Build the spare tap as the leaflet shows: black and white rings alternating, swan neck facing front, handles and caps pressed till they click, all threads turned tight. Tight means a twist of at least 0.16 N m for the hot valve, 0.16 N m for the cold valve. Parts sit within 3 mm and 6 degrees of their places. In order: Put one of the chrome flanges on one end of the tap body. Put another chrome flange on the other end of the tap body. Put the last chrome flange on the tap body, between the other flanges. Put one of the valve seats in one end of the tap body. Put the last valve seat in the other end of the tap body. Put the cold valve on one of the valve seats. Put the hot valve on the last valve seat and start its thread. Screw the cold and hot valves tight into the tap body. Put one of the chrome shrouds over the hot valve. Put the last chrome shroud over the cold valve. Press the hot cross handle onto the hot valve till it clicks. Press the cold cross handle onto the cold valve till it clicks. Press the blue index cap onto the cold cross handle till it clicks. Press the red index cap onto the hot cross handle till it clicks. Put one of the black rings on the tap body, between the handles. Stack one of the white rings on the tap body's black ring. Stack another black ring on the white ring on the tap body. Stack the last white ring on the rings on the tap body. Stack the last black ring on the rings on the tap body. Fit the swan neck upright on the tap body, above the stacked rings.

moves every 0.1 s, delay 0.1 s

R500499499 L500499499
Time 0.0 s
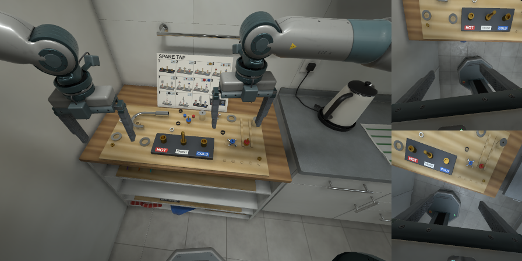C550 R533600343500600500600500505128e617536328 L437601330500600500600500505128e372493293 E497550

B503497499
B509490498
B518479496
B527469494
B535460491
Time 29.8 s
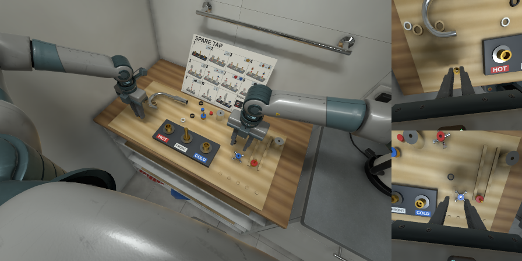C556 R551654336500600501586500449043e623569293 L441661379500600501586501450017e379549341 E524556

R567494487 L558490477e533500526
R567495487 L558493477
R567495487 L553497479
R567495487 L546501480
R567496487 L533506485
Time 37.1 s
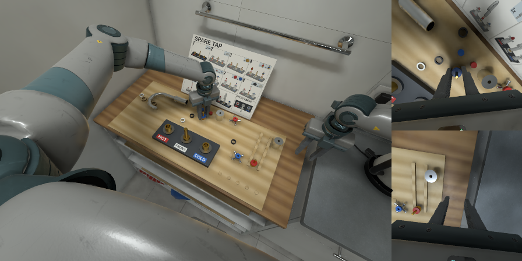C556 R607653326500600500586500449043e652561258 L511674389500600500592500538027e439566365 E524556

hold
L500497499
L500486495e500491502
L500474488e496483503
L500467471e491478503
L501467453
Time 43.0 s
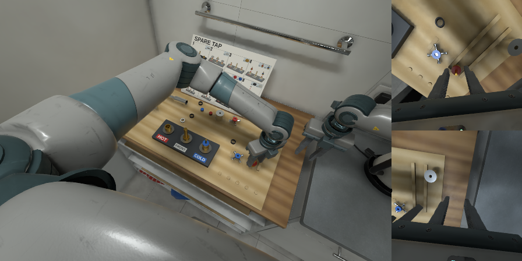C556 R607653326500600500586500449043e652562258 L563672326500600500593500536042e490574355 E524556

hold
L499500500
L499499500500500500471
hold
hold
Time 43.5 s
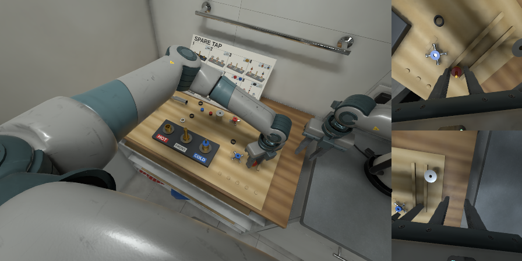C556 R607653326500600500586500449043e652562258 L563674326500600500593500536027e490574354 E524556

hold
L499496499
L497485500
L492471502
L478461509e479473516
R496498500500499500500 L463458515e465468521
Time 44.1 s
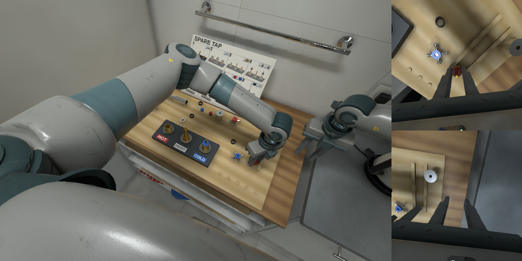C556 R607654326500600500586500449043e652562258 L562668326500600500593500536027e487570357 E524556

R485494502500497500500 L451460521e452468523
R471489505500494500500 L446464523500500500500e445472521
R455487508500490500500 L443469525e441474518
R445488509500486500500 L441472525e439477514
R438490510500484500500 L440475526e438479510
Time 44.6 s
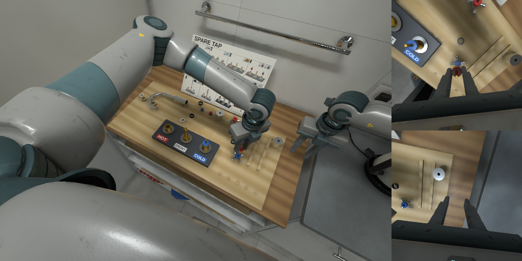C556 R597650328500600500590500457043e648561266 L541652335501600500593499536027e463557366 E524556

R436491510500483500500 L439478526e437480506
R436492511500484500500 L439480526e435482502
R435493511500483500500 L439482526e433481499
R436494511500483500500e460500544 L438485526
R436494510500483500500 L438488527
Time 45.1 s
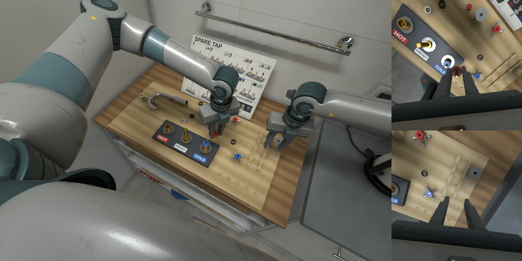C556 R570647333500600500598500480043e634561284 L516644347501600500593499536027e435548367 E524556

R436494510500484500500 L438490527
R436496509500484500500 L438494527
R436497510500484501500 L438500526
R437496510500483501500 L439506526
R437497510500483501500 L442516525e450504478
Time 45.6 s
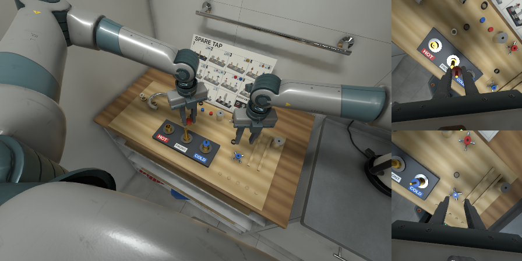C556 R543646338500600500600500505043e614561300 L489641359501600500593500536027e406546359 E524556

R438498510501483500500 L447526523e460509480
R443500509501484500500 L459534518e474512486
R451502508501484500500 L472537512e489514493
R464504505500486501500 L486532506
R476504503500489501500 L495524502
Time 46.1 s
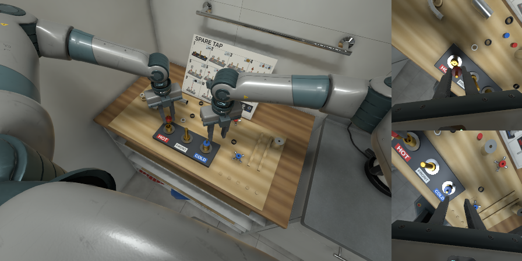C557 R519646342501600500596499529043e594562310 L471654368500600500593500536027e396550353 E524556

R487503501 L499513499
hold
R498500499501499500500
R500499498 L500499498
hold
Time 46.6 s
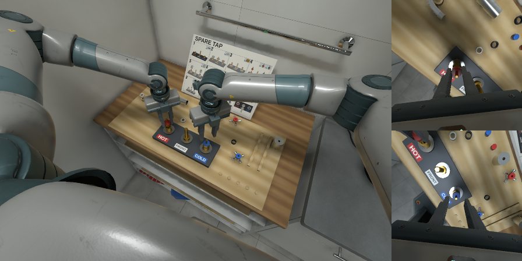C557 R513647343500600500593500536043e591563311 L470659368500600500593500536027e396552353 E524556

hold
R501499499
R501499499 L502498499
R502499499
L502498499
hold
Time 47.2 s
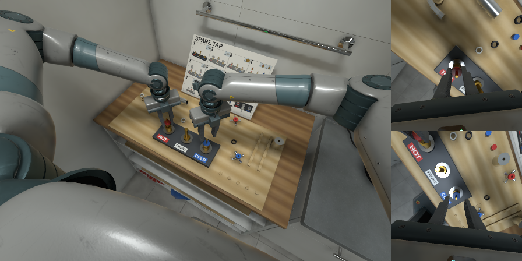C557 R514647343500600500593500537043e591563311 L470659368500600500593500536027e396552353 E524556

hold
hold
R500505498 L501501497
R500512498 L501504497
R500517498 L501507497
R500519498 L500507498
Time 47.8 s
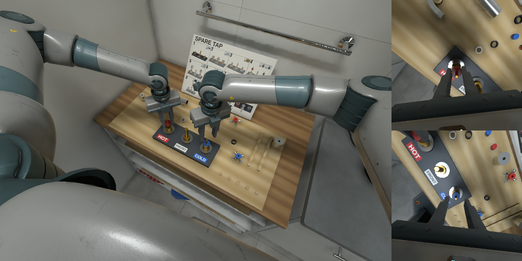C556 R514650343500600500593500537043e591565311 L470660368500600500593500536027e397553353 E524556

R500523498 L500505499
R500527498
R501525498
R501519498
R501510499
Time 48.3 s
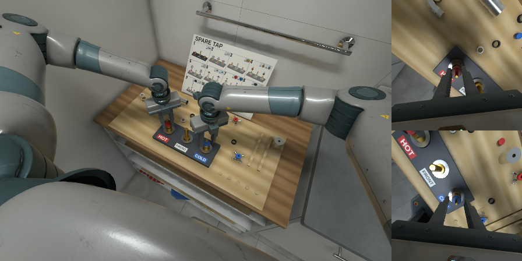C556 R514660343500600500593500537043e589571310 L470662368500600500593500536027e397554353 E524556

hold
hold
R500499499500500500471
hold
hold
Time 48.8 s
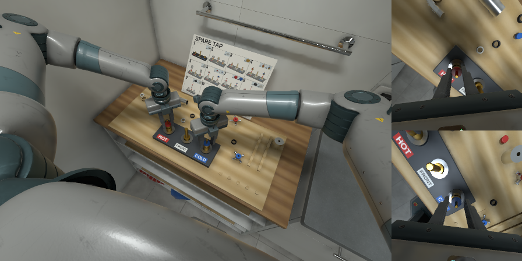C556 R514662343500600500593500537027e589572310 L470662368500600500593500536027e397554354 E524556

hold
hold
hold
R502499499500522500500 L501499498500521500500
R502499499500544500500 L501499498500543500500
R502499499500561500500 L501499498500561500500e506492504
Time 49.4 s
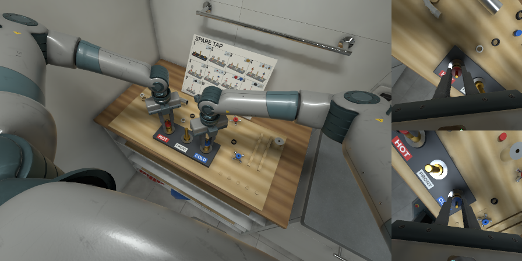C556 R514662343500600500599500517027e589573309 L470662368500600500599500517027e397554354 E524556

R502499499500565500500 L501499498500565500500
R502499499500566500500 L501499498500566500500
R502499499500566500500 L501499498500566500500e507492504
R502499499500567500500 L501499498500566500500
R503499499500567500500 L502500498500566500500
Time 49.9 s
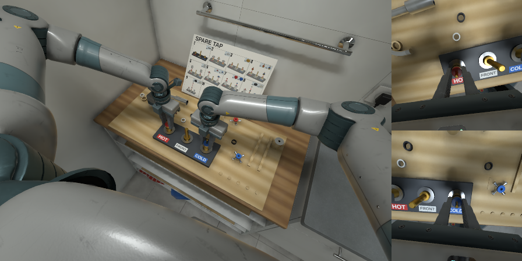C557 R514662343500600500570500429027e590580307 L470662368500600500569500428027e400550355 E524556

R503499499500567500500e499521492 L502500498500565500500e507493505
R503499499500566500500 L502500498500565500500e503497502
R503499499500566500500 L502500498500566500500e502501501
R503499498500567500500 L502499498500566500500
R503499498500567500500 L502499498500566500500
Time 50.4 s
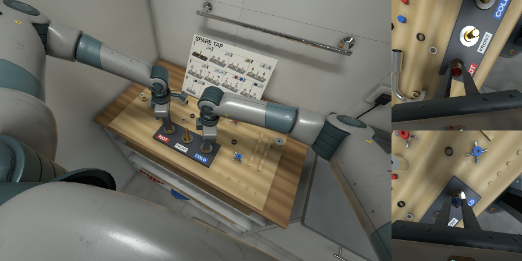C557 R514662343500600500480500402027e589589303 L470663368500600500479500402027e401548355 E524556

R503499498500567500500 L502500498500566500500e500503500
R503499498500566500500 L502499498500566500500
R503499498499567500500 L502499498500566500500
R503499497499567500500e490525489 L502499498500566500500
R503499497499567500500 L502499497500566500500e501505500
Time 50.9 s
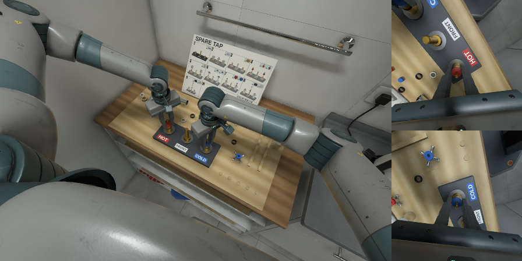C557 R514662343499600500407500462027e587598299 L471663368500600500407500463027e401548356 E524556

R502499497499566500500 L502499497500565500500
R502499497499566500500 L501499497500565500500
R502499497499566500500 L501499497500566500500
R502499497499567500500 L501499497500566500500e501504500
R502499497499567500500e480525485 L501499498500566500500
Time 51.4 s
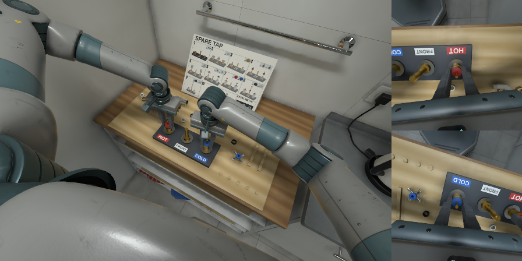C557 R514662343500600500417500556027e582608293 L470662368500600500417500556027e401547355 E524556

R501499497500563500500 L501500498500562500500
R501499497500545500500 L501499498500544500500
L501499498500523500500
hold
hold
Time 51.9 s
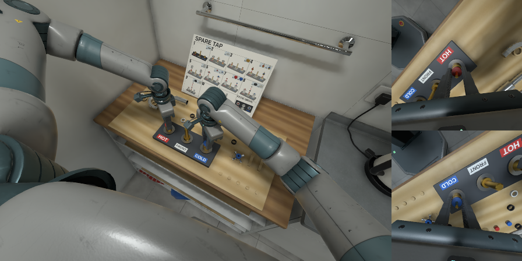C557 R514662343500600500462500593027e577615289 L470663368500600500462500593027e401547356 E524556

hold
R501499498499500500511 L501500498500500500511
hold
R501499498500500500500
L500499499
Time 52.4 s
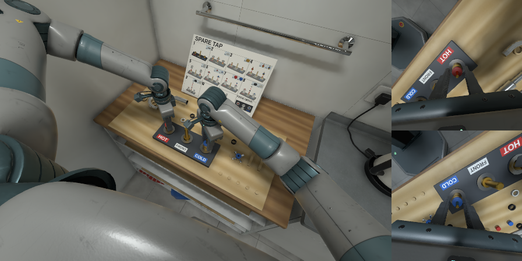C556 R514662343500600500462500593038e577615289 L470663368500600500463500593038e401548356 E524556

R500499499500497500500 L500499499501496500500
R499498499500480500500e516476516 L500499499501478500500
R500498499500461500500e524463524 L500499498500458500500
R501498499500446500500 L500498498500442500500
R501499498500441501500 L500498499500437500500
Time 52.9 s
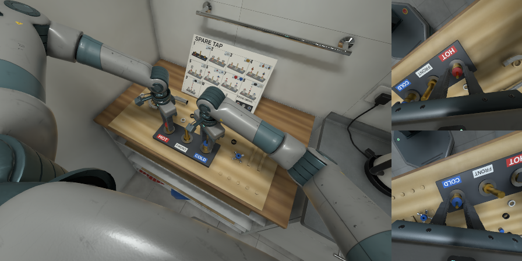C556 R514662343501600500432500573038e583606295 L470663368500600500430500572038e400549355 E524556

R501499498500440501500 L500498499500436500500
R500499498500440501500 L500499499500436500500e498509498
R500499499500440500500 L501499499500436500500
R501499499500440500500 L501499499500436500500
R501499499500440500500 L501499499500436500500e498508498
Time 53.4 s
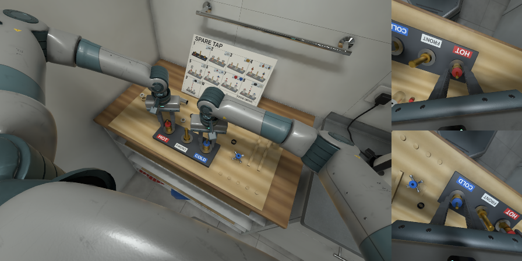C556 R514662343500600500400500493038e587596300 L470663368500600500401500484038e398553354 E524556

R501499499500440500500 L500499499500436500500
R500499499499440500500 L500498499500435500500
R501498499500440500500 L500499498500435500500e498507498
R500498498499440501500 L500499498500436501500
R500499498500440501500 L501499498500436501500
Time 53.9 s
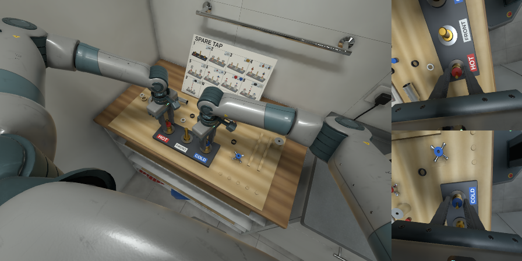C556 R514662343500600500444500417038e589587304 L470663368500600500456500410038e396556353 E524556

R501499499500440501500 L501498498500436501500
R501499499500440500500 L501498499500436500500e499508498
R500498499500440500500 L500499499500436500500
R500499499500440500500 L500499499501436500500
R500499498500440500500 L500499499501435500500e499507498
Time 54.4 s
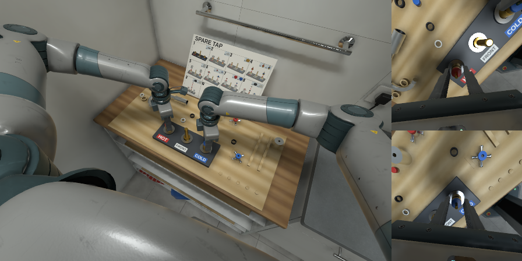C556 R514662343500600500529500404038e589579307 L470662368500600500548500412038e395560351 E524556

R500499498500440500500 L500499498500435500500
R500498498500440500500 L501499499500435500500
R500499499500440500500 L501499498500436500500
R501499499500440500500 L501499499500436500500e499507498
R501499499500444500500 L500499499500440500500
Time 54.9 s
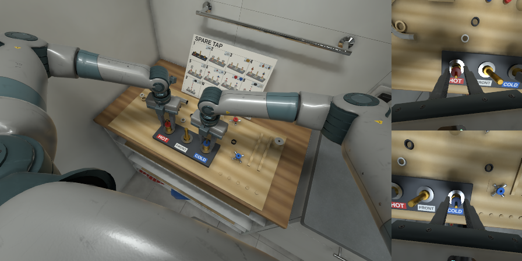C557 R514662343500600500593500463038e589573309 L470663368500600500599500489038e394563350 E524556

R501499499500460500500 L500498499500457500500
L500498498500477500500
L500499498
R501499499500499500500
L501499499
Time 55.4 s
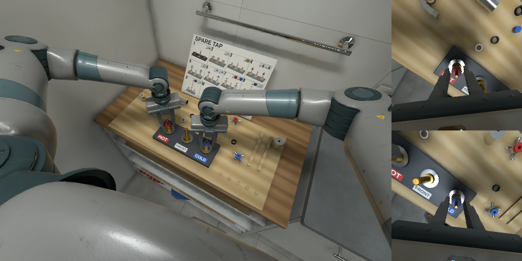C556 R514662343500600500600500498038e589570310 L470663368500600500596500528038e393564349 E524556

hold
R500499498500500500475 L501498499500501500475
hold
hold
hold
R502499498500504500500 L501499499501504500500
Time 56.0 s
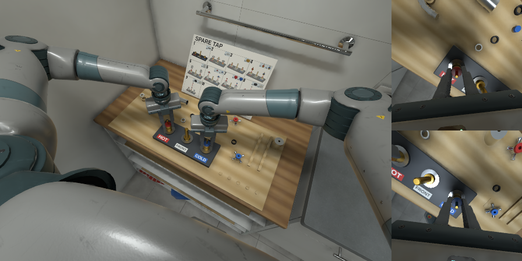C557 R514662343500600500600500498027e589570310 L470663368500600500596500527027e393564349 E524556

R502499498500523500500 L501499499501523500500
R502499498500546500500 L501499499500545500500e504494504
R502499498500563500500 L501499499500562500500
R502499498500569500500e500520494 L501499499500568500500
R502499498500571500500 L501499499500570500500
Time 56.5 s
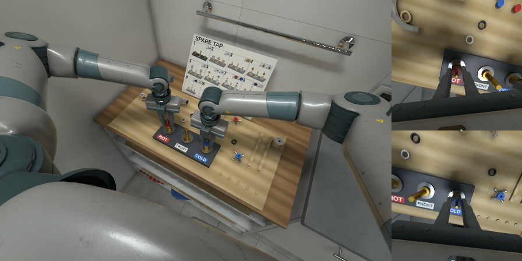C557 R514662343500600500580500440027e590574309 L470662368500600500594500466027e394562350 E524556

R502499498500571500500 L501499499500571500500
R502499498500571500500 L501499499500571500500e504492504
R502499498500571500500 L501499499500570500500
R502499498500571500500 L502499498500570500500
R502499498500571500500 L502499498500570500500e504491504
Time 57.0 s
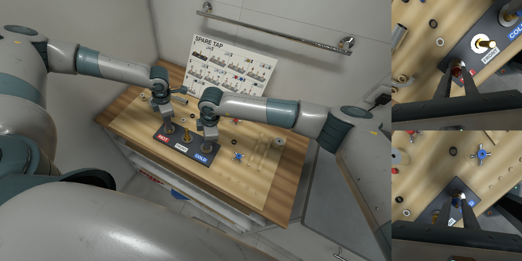C557 R514662343500600500488500401027e590583306 L470663368500600500518500402027e396559352 E524556

R502499498500571500500 L502499498500571500500
R502499498500571500500 L502499498500571500500
R502499498500572500500 L502499498500571500500e504491504
R502499498500571500500 L502499498500570500500
R502499498500571500500 L502499497500570500500
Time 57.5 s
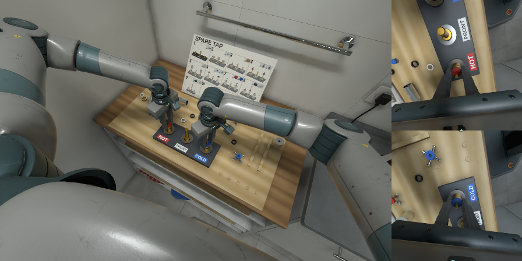C557 R514662343500600500408500460027e589592302 L470663368500600500423500436027e397555353 E524556

R502499498500571500500 L502499497500570500500e506492504
R502499498500571500500 L501499497500570500500
R502499498500571500500 L501499497500571500500
R502499498500571500500e487528486 L501499497500571500500e507491505
R502499498500572500500 L501499497500571501500
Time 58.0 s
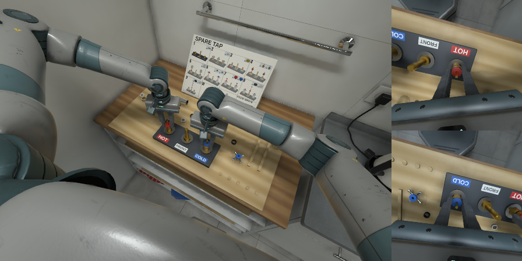C557 R514663343500600500419500559027e585602296 L470663368501600500406500534027e399551354 E524556

R502499498500572500500 L501499497500570501500
R502499498500568500500 L501499497500566501500
R502499498500548500500 L500499497500547501500
hold
R501499498500508500500 L500499498
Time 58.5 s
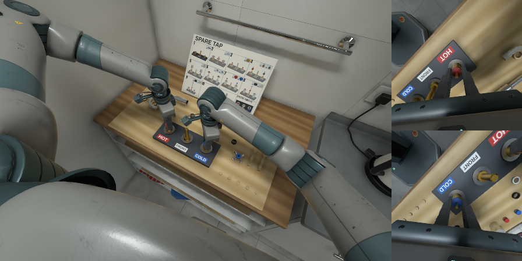C557 R514662343500600500489500599027e580611291 L471663368500600500461500592027e401548355 E524556

hold
L500499498500500500500
hold
hold
R502499498500500500511 L500499498500500500511
hold
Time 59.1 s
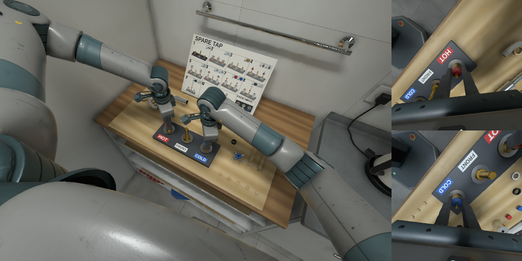C557 R514662343500600500491500600039e579611291 L470663368500600500462500593038e400548355 E524556

hold
R500499499
R499499499500497500500 L501499499500496500500
R499499499500480500500e509482512 L501499499500479500500
R500499499500461500500 L501498499500458501500e500504500
